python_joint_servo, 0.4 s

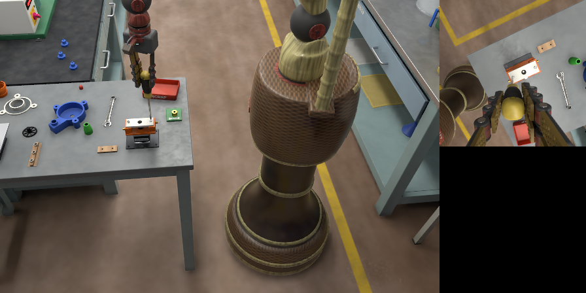R joints -19 7 29 94 1 48 119, 547 184 1129, 2 2 -100, 98 -18 2, 31. Torso joints 338. Base. Camera 232 1213 1974, 5 -67 -74, -100 -9 2
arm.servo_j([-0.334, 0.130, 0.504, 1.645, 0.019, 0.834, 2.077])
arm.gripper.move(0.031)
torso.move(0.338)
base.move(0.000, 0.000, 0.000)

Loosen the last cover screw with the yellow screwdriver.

arm.servo_j([-0.337, 0.137, 0.517, 1.650, 0.012, 0.801, 2.191])
arm.gripper.move(0.000)
